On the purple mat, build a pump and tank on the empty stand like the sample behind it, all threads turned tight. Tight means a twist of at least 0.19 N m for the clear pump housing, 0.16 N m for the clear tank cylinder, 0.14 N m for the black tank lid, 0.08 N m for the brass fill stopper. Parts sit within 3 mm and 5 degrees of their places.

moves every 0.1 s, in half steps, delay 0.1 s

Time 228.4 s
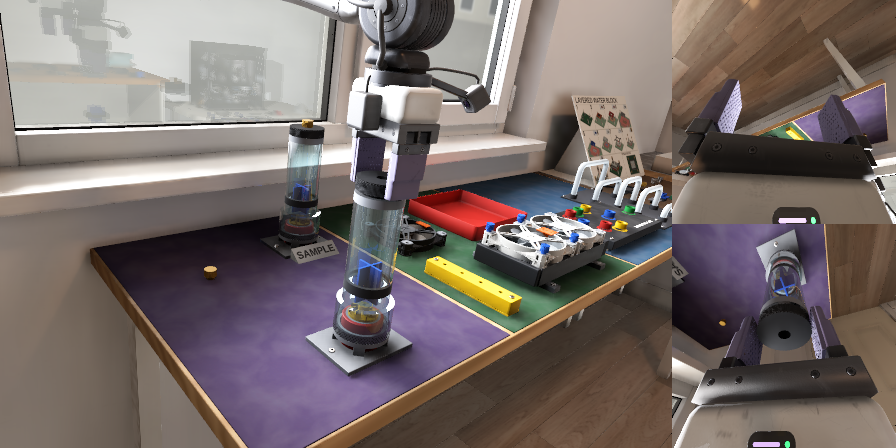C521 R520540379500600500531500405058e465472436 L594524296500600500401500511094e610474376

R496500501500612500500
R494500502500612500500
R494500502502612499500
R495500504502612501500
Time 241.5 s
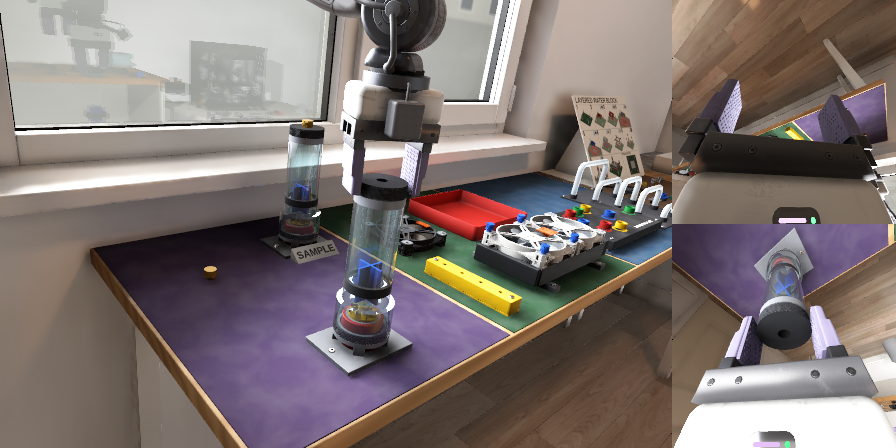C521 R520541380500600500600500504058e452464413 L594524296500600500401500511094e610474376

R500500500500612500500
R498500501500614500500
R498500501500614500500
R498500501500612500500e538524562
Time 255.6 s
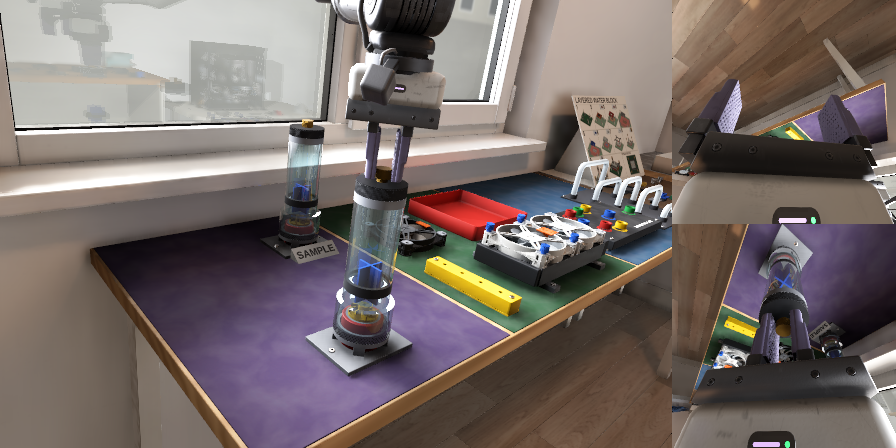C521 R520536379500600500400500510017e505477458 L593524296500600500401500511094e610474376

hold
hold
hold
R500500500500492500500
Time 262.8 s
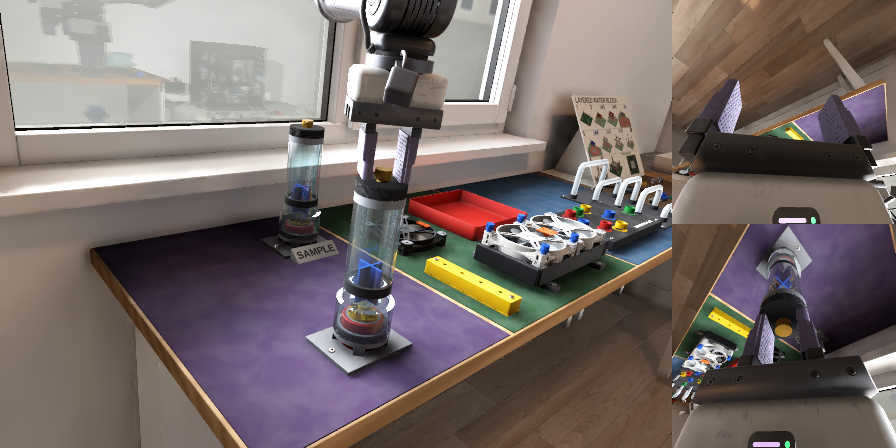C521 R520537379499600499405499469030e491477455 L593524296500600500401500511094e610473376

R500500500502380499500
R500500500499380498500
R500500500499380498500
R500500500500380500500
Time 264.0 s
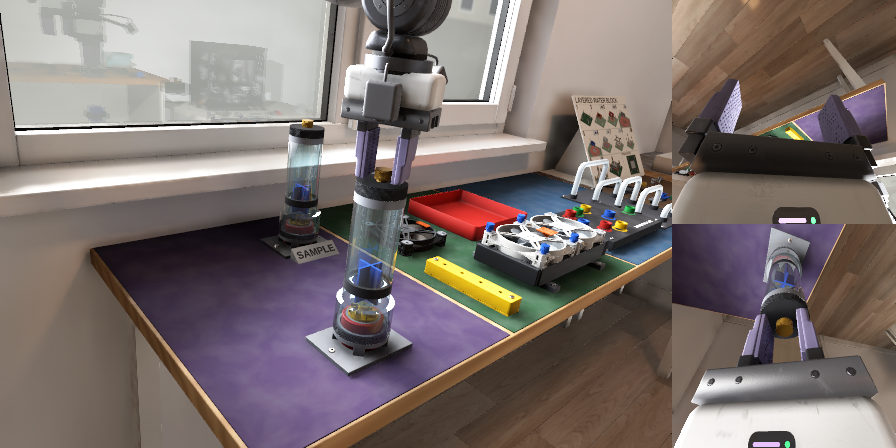C521 R520537379500600500598500481030e452463415 L593524296500600500401500511094e610473376

R500500500499380498500
R500500500500380500500e486476448
R500500500500388500470
R501500502502428499500
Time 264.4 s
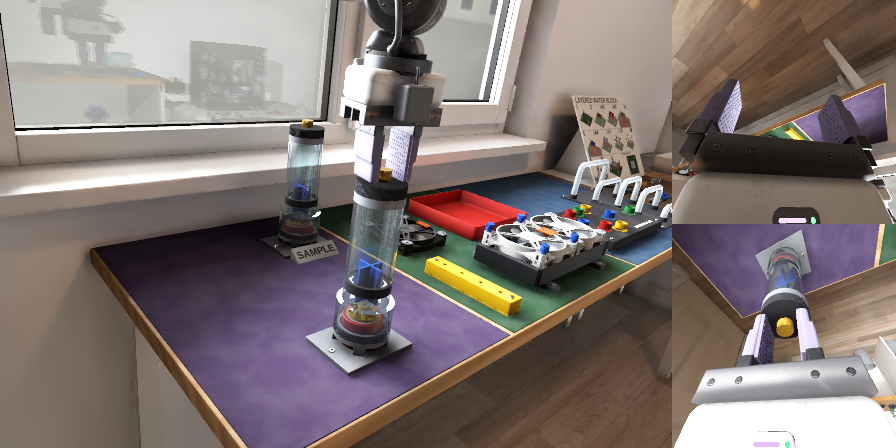C521 R520537379500600500579500562030e449458404 L593524296500600500401500511094e610473376

hold
hold
hold
hold
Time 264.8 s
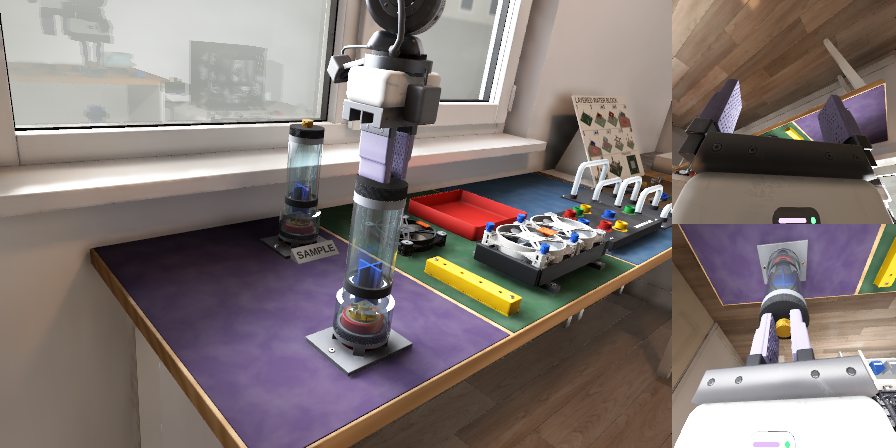C521 R520537379500600500571500570017e448458402 L593524296500600500401500511094e610473376

R500500500500508500500
R499500498500546500500
R499500498500586500500
R500500500500608500500
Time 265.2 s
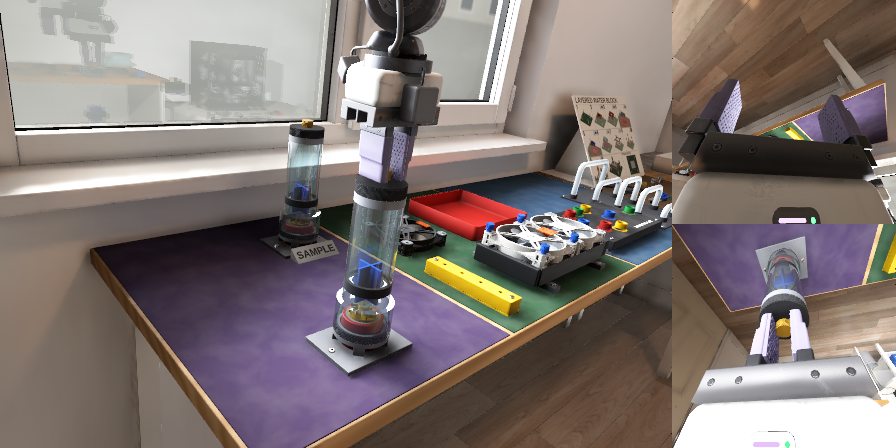C521 R520537379500600501589500545017e449459406 L593524296500600500401500511094e610473376

R499500498500610500500e516526558
R499500498500610500500
R499500498498612501500
R499500498500612500500
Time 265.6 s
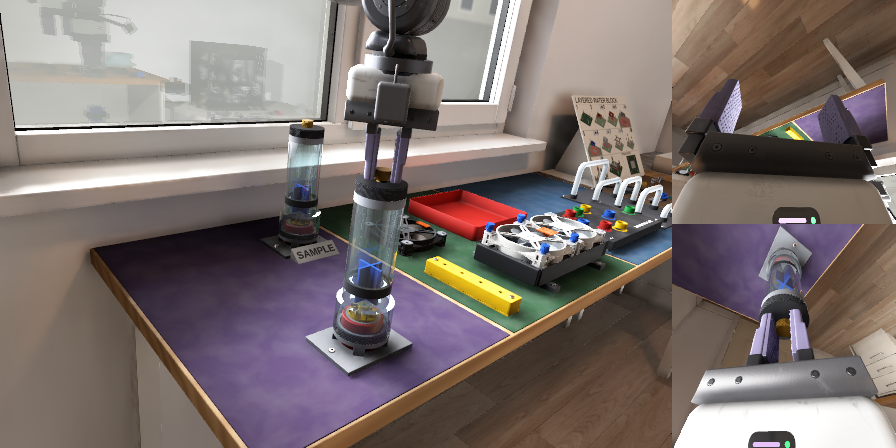C521 R520537379500600500594500466017e452464418 L594524296500600500401500511094e610473376

R499500498500612500500
R498500499500612500500
R498500499500612500500e540524562
R498500499501612502500
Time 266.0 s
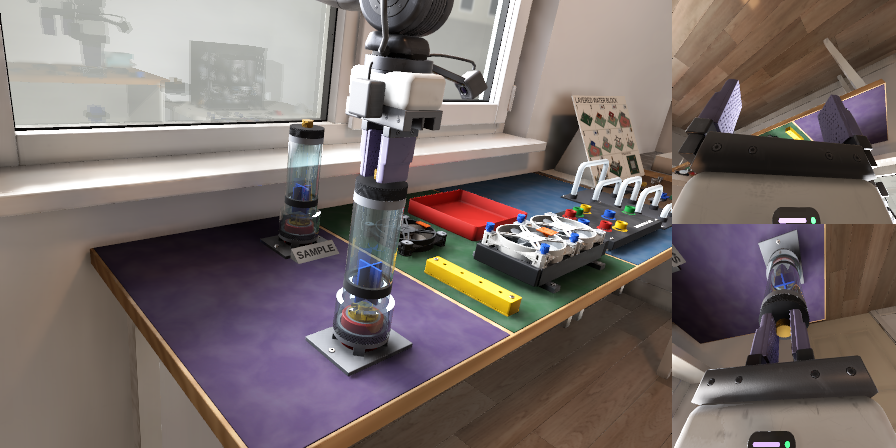C521 R520537379501600500539500408017e459469430 L594524296500600500401500511094e610473376

R498500499501612502500
R498500499501612502500
R498500501501612502500
R498500501500610500500e575518560
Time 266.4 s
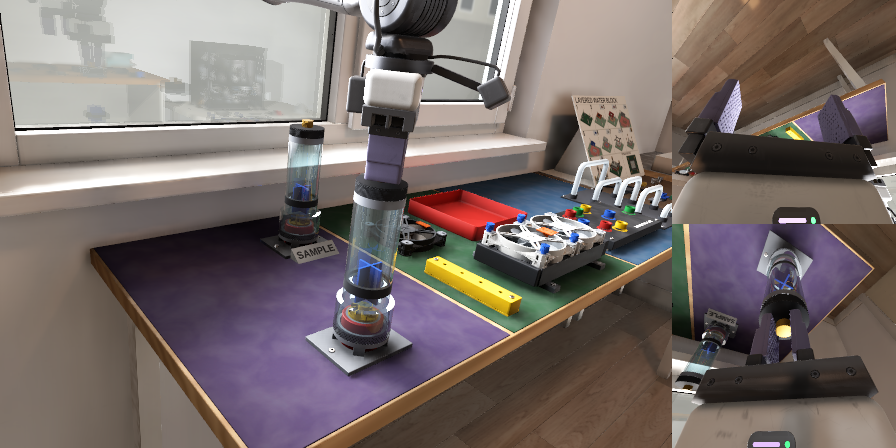C521 R520537379500600500460500409017e471474443 L594524296500600500401500511094e610474376

R498500501500610500500
R498500501501612502500
R498500501500612500500
R498500501500610500500
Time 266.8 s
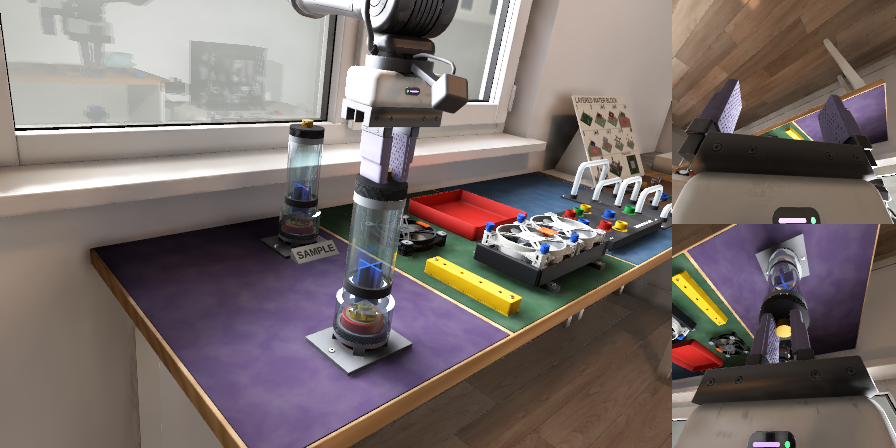C521 R520537379500600500406500467017e489477454 L594524296500600500401500511094e610473376

R499500502500610500500
R499500502500610500500
R499500502502612499500
R501500502502612499500
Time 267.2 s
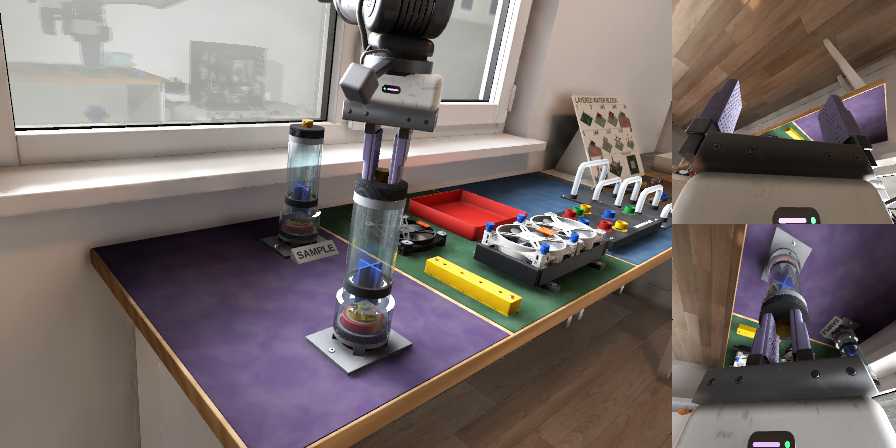C521 R520537379500600500411500546017e512476459 L594524296500600500401500511094e610473376

R501500502500604500500
R501500502500566500500
hold
R501500502500502500500
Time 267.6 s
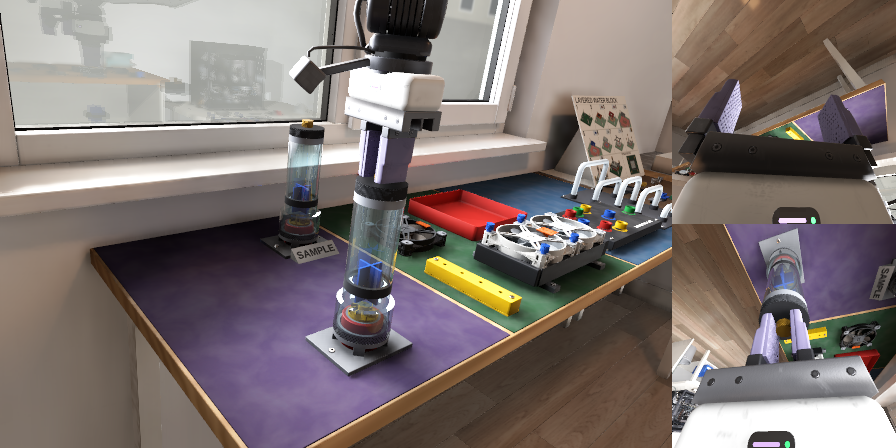C521 R519537379500600500444500583017e527474459 L593524296500600500401500511094e610473376

hold
R501500502500500500500
hold
hold
hold
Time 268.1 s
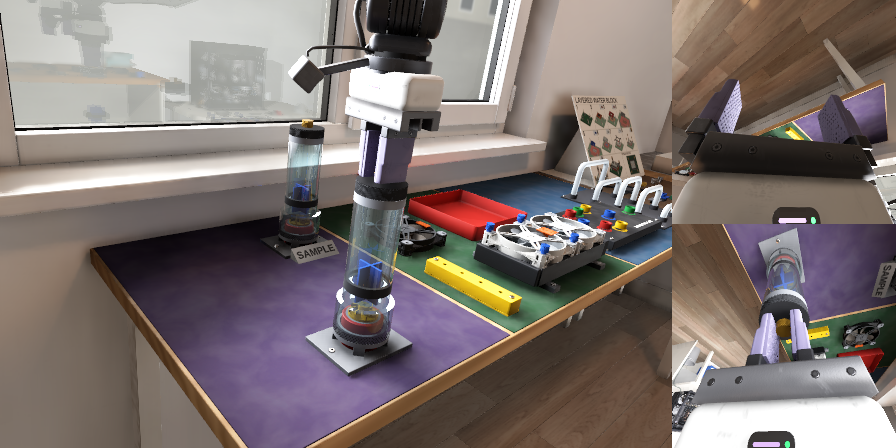C521 R519537379500600500445500584017e527474459 L593524296500600500401500511094e610473376

R501500502500498500513
hold
hold
hold
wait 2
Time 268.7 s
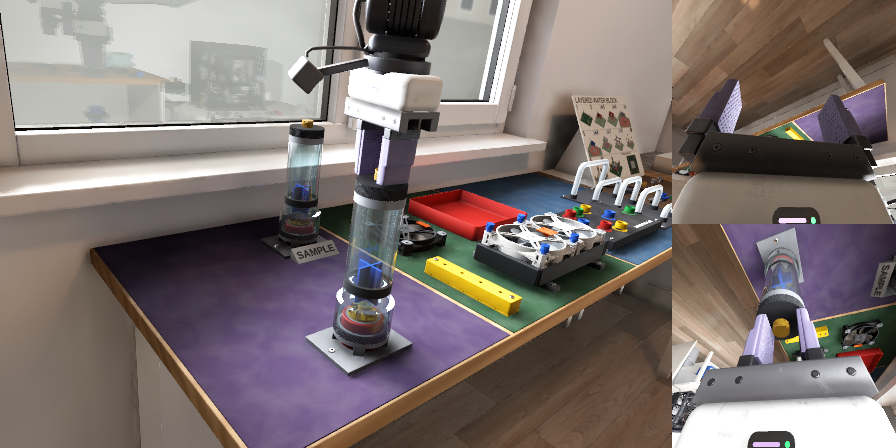C521 R519537380500600500445500583030e527474459 L593524296500600500401500511094e610473376

R499500498500494500500
R499500498500458500500
R501500498500412500500
R499498498500386500500
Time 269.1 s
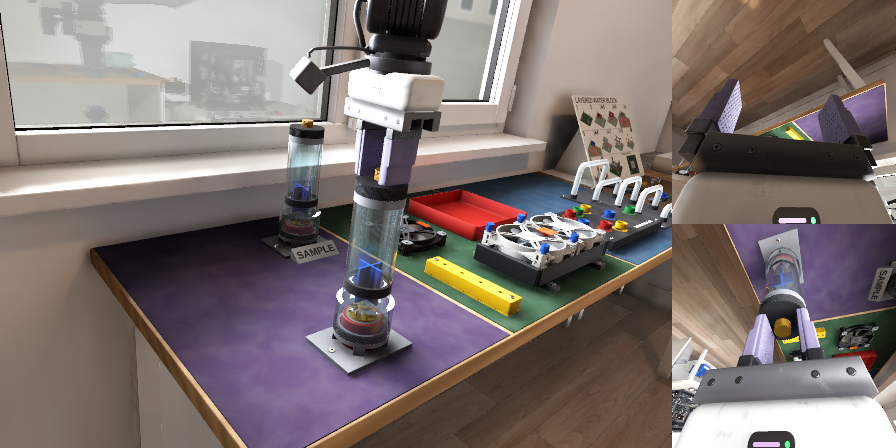C521 R520537379500600500429500570030e518476460 L594524296500600500401500511094e610473376

R499500498500380500500
R502500499500380500500
R501500502500380500500
R500500500499380498500
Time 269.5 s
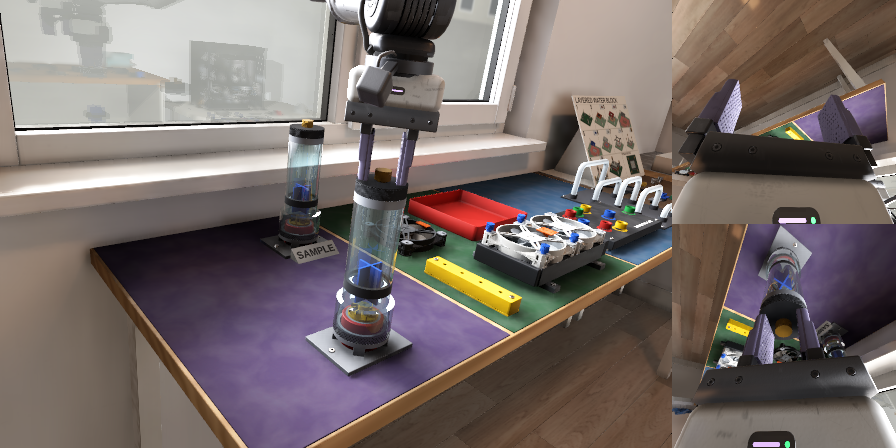C521 R520537379499600500400499491030e494477456 L593524296500600500401500511094e610473376

R499500498499380498500
R499500498500380500500
R500498500500380500500
R500500500502380499500
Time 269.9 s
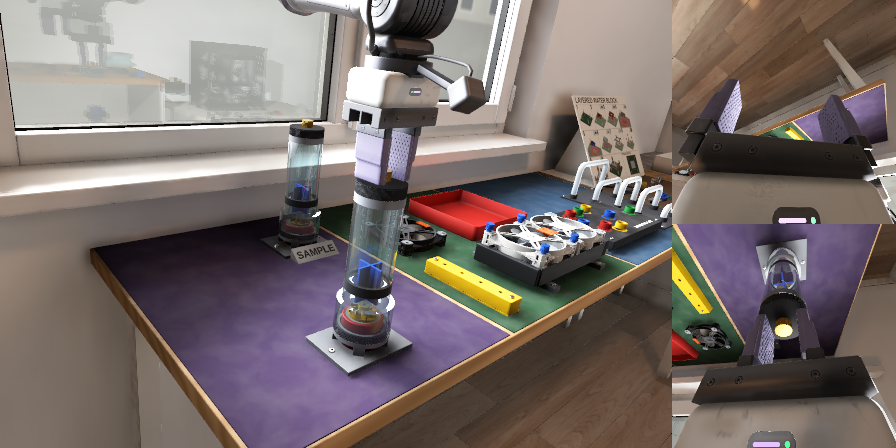C521 R520537379499600499443499418030e473474444 L593524296500600500401500511094e610473376

R500500500502380499500
R501500498500382500500
R500500500499380498500
R500500500501380498500e456476439
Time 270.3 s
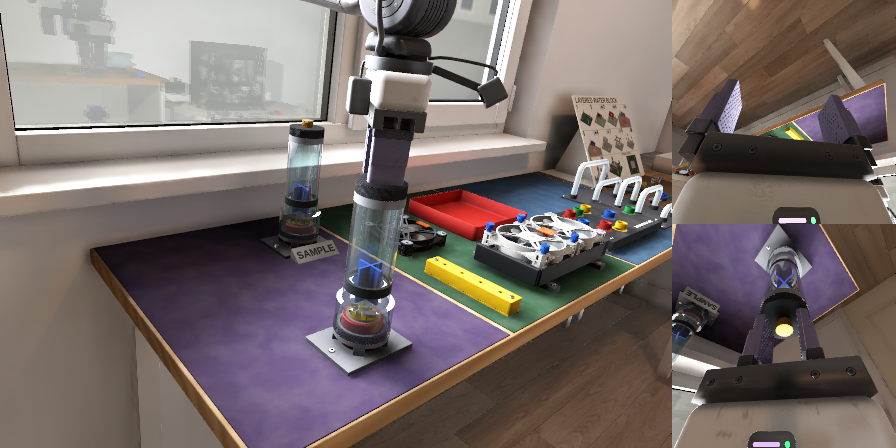C521 R520537379500600499527500404030e459469430 L593524296500600500401500511094e610473376

R500498500500380500500
R502498499500380500500
R499500498500380500500
R499500498502380499500
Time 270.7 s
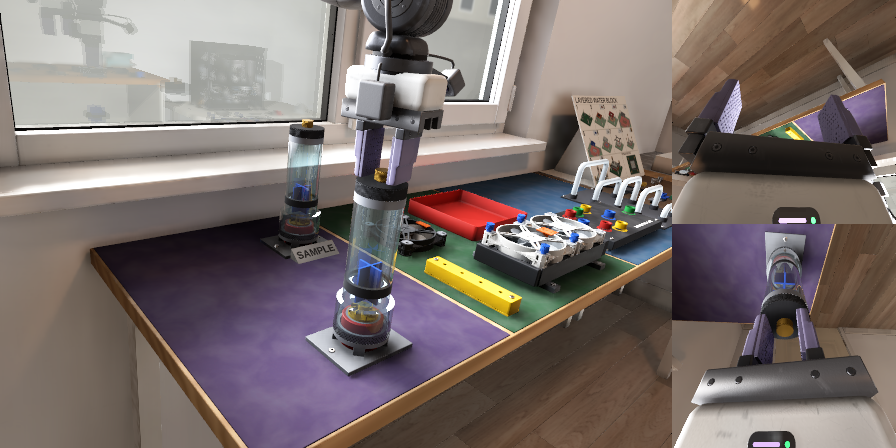C521 R520537379500600500591500459030e452464417 L593524296500600500401500511094e610473376

R500500500502380499500
R500500500500380500500
R500500500499384498470e489478451
R500500500500420500500
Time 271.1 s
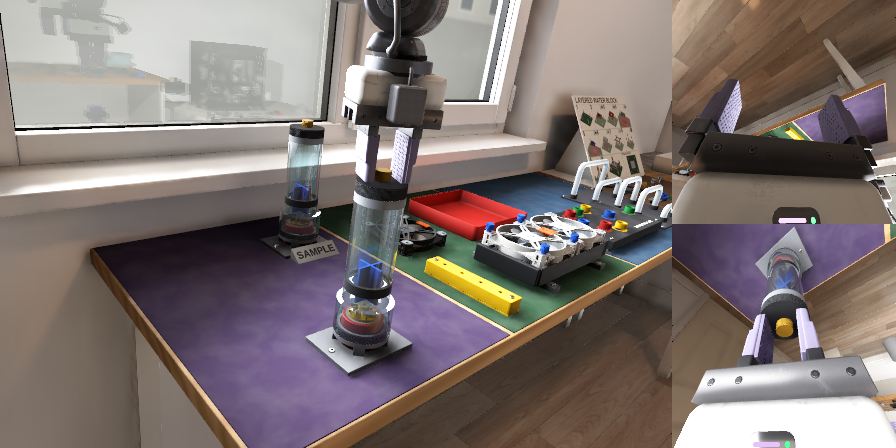C521 R519537379500600500590500544030e449459405 L593524296500600500401500511094e610473376

R500500500500464500500
hold
hold
hold
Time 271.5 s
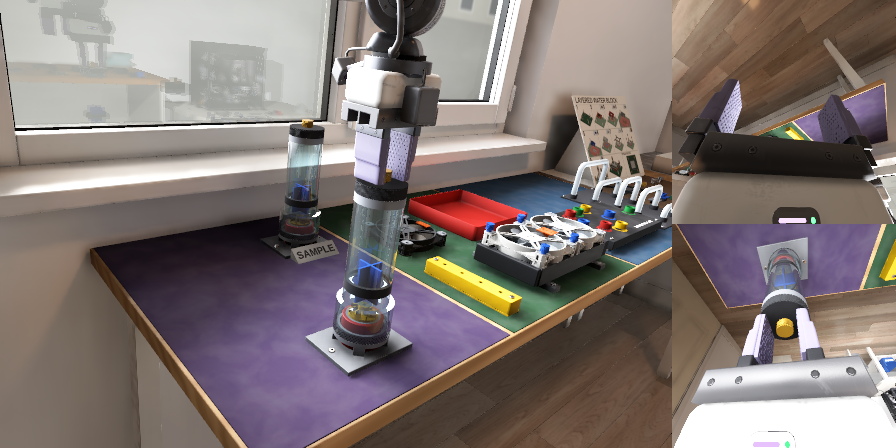C521 R519537379500600500575500566030e448458403 L593524296500600500401500511094e610473376

hold
hold
R500500500
hold
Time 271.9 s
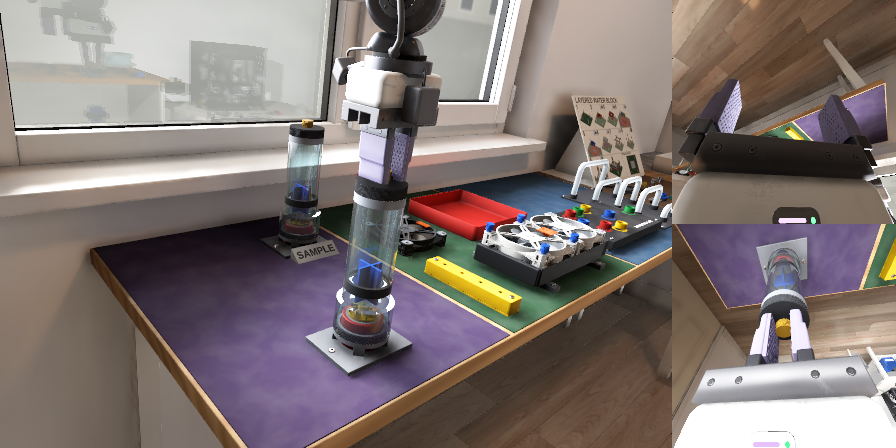C521 R520537379500600500576500566017e448458403 L593524296500600500401500511094e610473376

R500500500500504500500
R500500500500538500500
R500500500500580500500
R500500500500604500500
R499500498500612500500
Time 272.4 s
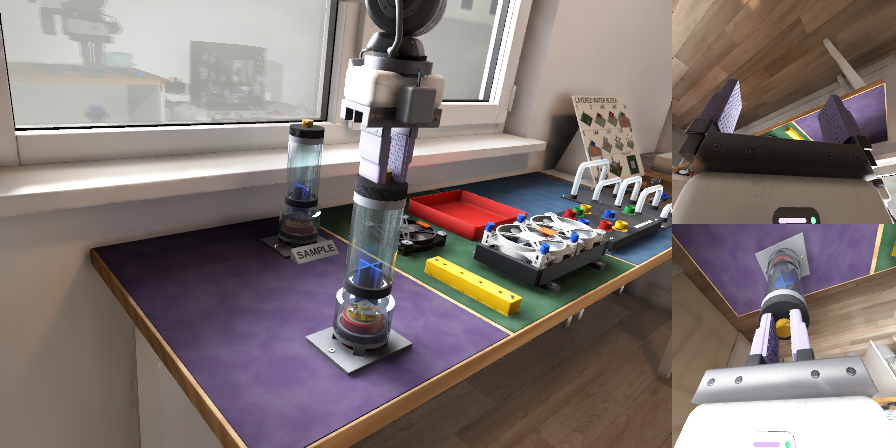C521 R520537379500600500594500533017e450461409 L593524296500600500401500511094e610473376

R499500498500612500500
R499500498500612500500e520524559
R499500498500612500500
R499500498500612500500
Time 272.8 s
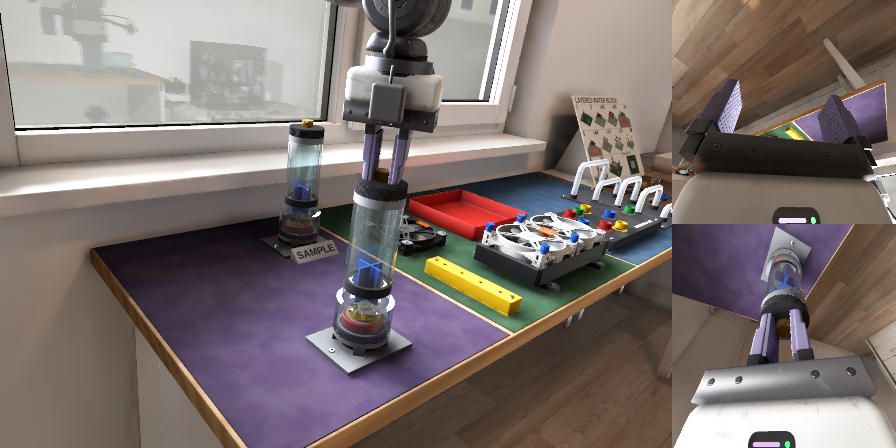C521 R520537379500600500589500454017e454466421 L593524296500600500401500511094e610474376

R498500499500612500500
R498500499500612500500
R498500499500610500500e547522564
R498500501500612500500
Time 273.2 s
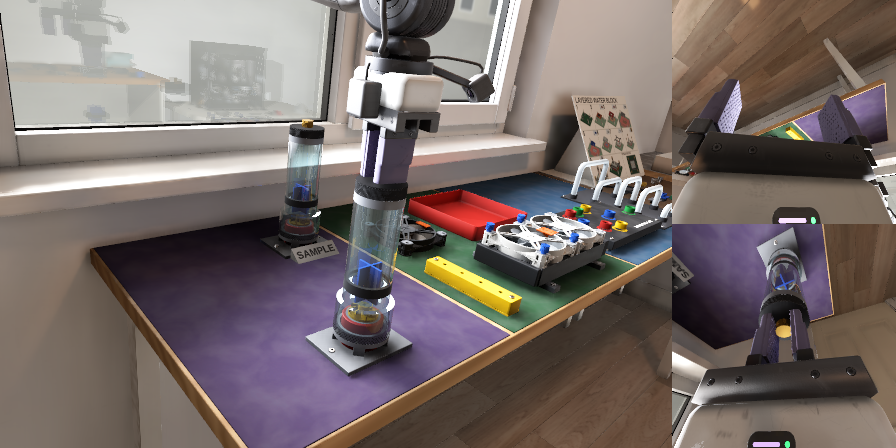C521 R520537379500600500527500404017e462471433 L594524296500600500401500511094e610473376

R498500501500612500500
R498500501500610500500
R498500501501610502500
R498500501501612502500
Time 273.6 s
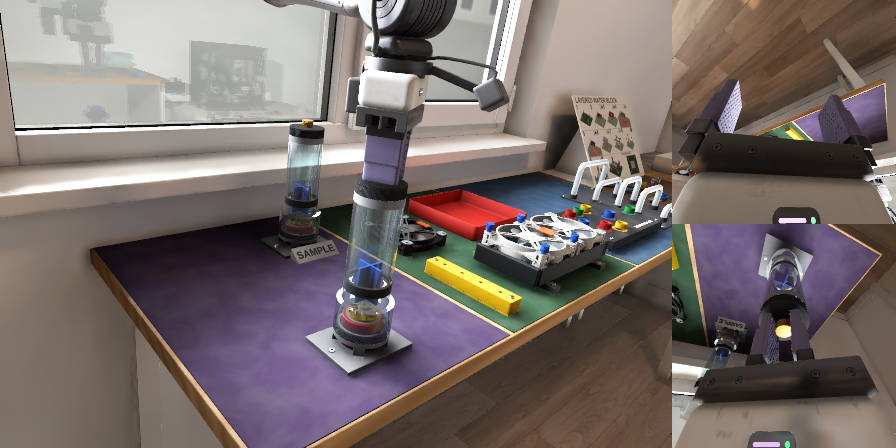C521 R520537379500600500449500414017e475475446 L594524296500600500401500511094e610473376

R498500501500612500500
R498500501500612500500
R498500501501612502500
R498500501501610502500
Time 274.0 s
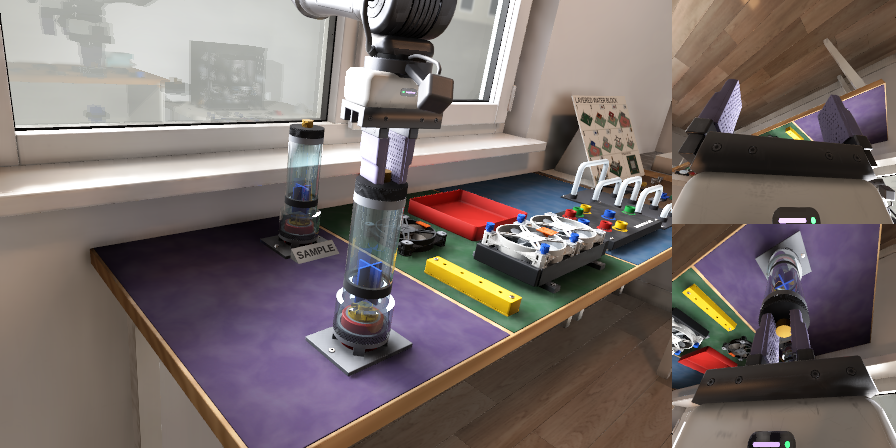C521 R520537379500600500402500479017e494477456 L594524296500600500401500511094e610473376

R499500502500610500500
R499500502500612500500
R500500500500612500500
R501500502502608499500
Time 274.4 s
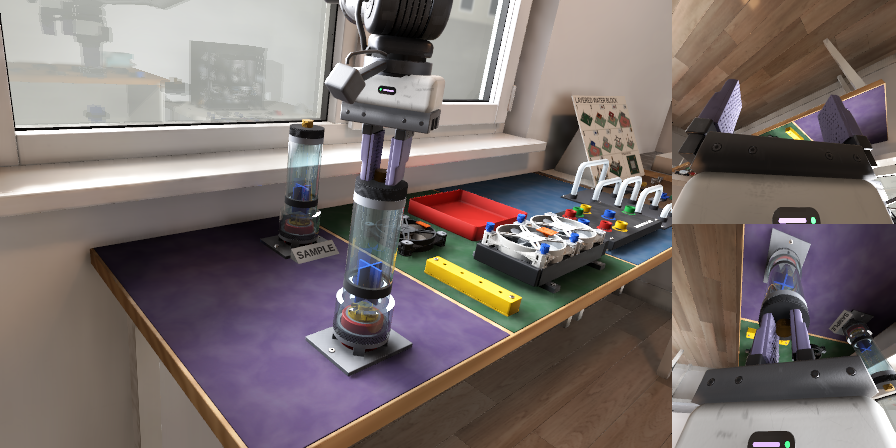C521 R520537379500600500418500557017e518476460 L594524296500600500401500511094e610473376

R501500502502574499500e565492495
R501500502500530500500
R501500502500506500500
hold
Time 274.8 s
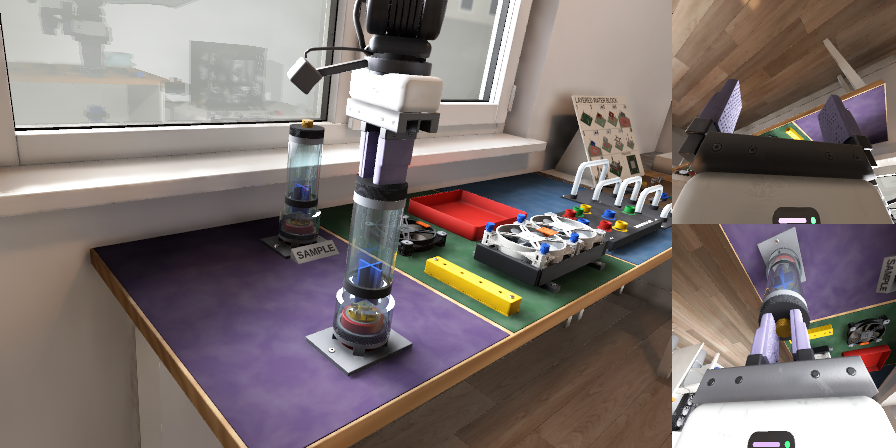C521 R520537379500600500450500587017e526475459 L593524296500600500401500511094e610473376

R499500502500500500500
hold
hold
hold
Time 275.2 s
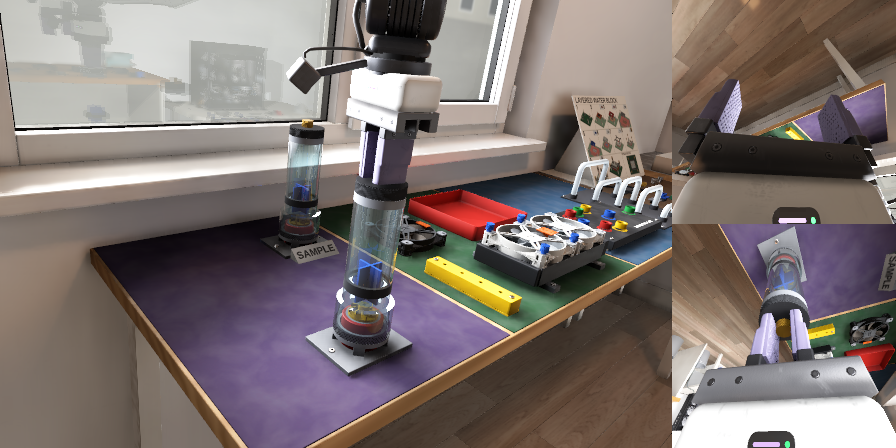C521 R520537379500600500451500587017e527474459 L594524296500600500401500511094e610473376

R501500502500498500513
hold
hold
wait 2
R501498496500466500500
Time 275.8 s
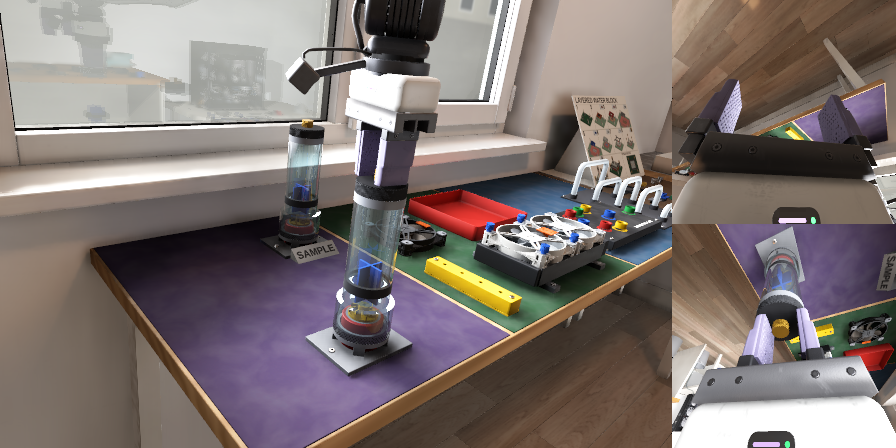C521 R519537380500600500451500587030e527474459 L593524296500600500401500511094e610473376

R501498496501418502500
R499500498501388502500
R499500498500380500500
R500500500499380498500
